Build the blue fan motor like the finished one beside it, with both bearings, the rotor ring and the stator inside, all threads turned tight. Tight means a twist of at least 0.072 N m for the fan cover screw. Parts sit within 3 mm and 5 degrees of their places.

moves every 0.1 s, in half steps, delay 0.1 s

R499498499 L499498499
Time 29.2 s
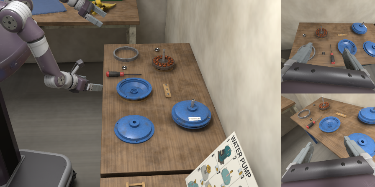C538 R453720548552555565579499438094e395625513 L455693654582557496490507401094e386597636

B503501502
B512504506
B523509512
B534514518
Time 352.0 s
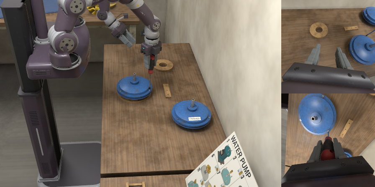C538 R519724593500600499572501570033e474619571 L494732662569570482474500403048e454623673

R496498496503380500500
R496498496503382500500
R497500494503380500500
R498500493503378500500
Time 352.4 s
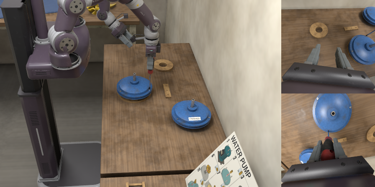C538 R518724592500600500492500600033e474619570 L494732662569570482474500403048e454623673

R500500494503380500500
R500500494503380500500
R500500497501380501500
R500500497501380501500
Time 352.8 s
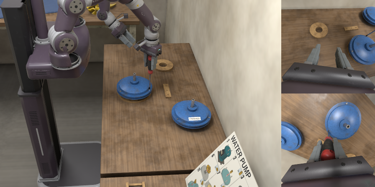C538 R519724591500600500417500556033e474618570 L494732662569570482474500403048e454623673

R500500497501378501500
R500500497501378501500
R500500497501380501500
R501500499501386501500
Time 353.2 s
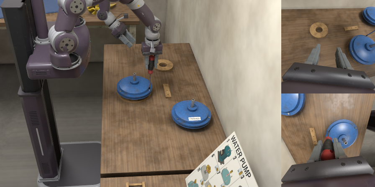C538 R520724591500600500404500472033e474618570 L494732662569570482474500403048e454623673

R499502499501428501500
R499506499500480500500
R494506497499544501500
R491502497500592503500
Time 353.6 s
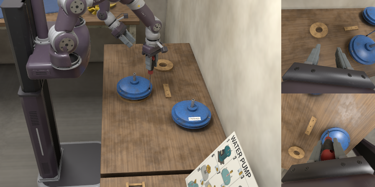C538 R520725591501600500431501428033e475619570 L494732662569570482474500403048e454623673

R491502497501616501500
R491502497501620501500
R492502500500620503500
R492502503500620503500
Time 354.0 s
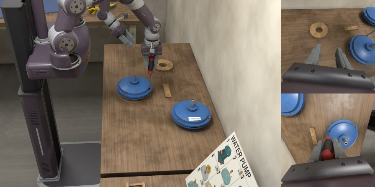C538 R519725591501600500400501494033e474618570 L494732662569570482474500403048e454623673

R492502503501622501500
R494502503501620501500
R496502504501622501500
R496502504503620500500
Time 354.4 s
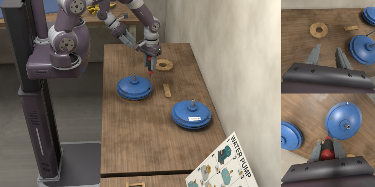C538 R518725591500600499431501573033e474618570 L494732662569570482474500403048e454623673

R497502506503620500500
R500502506501620499500
R500504506501620499500
R502504504503622497500
